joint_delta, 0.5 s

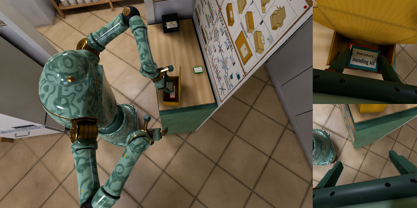R joints 147 79 -117 134 -99 81 -55, 426 -254 142, 29 35 -89, 96 -12 27, 110. L joints 128 16 -108 107 -124 80 62, 540 5 108, 49 -9 -87, -19 -98 0, 68. Torso joints 224. Base. Camera 469 -402 911, -2 35 -93, 99 -12 -7

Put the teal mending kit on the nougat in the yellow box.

R500501500500500500500500 L453490476488454474530495 B500500500
